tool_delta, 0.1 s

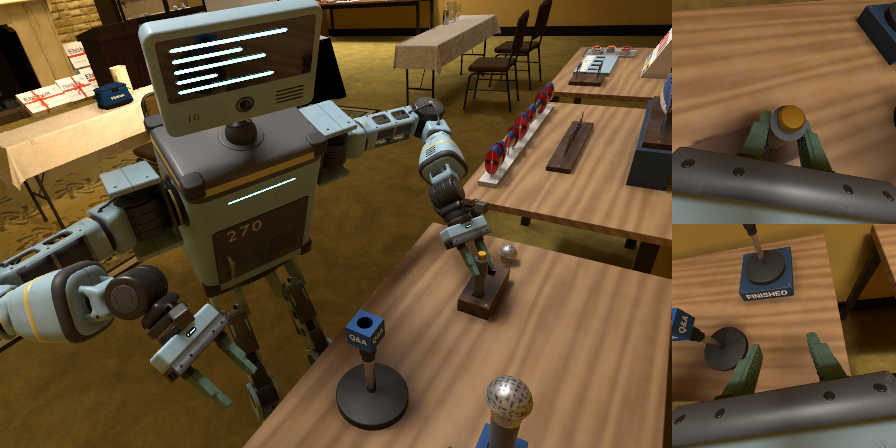R -216 550 436, 64 70 -32, -44 0 -90, 55. L 288 693 840, 29 69 -66, -91 0 -41, 32. Base. Camera 1600, -6 53 85, 99 11 0

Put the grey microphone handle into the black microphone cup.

R500500500 L500500500500500500468 B500500500
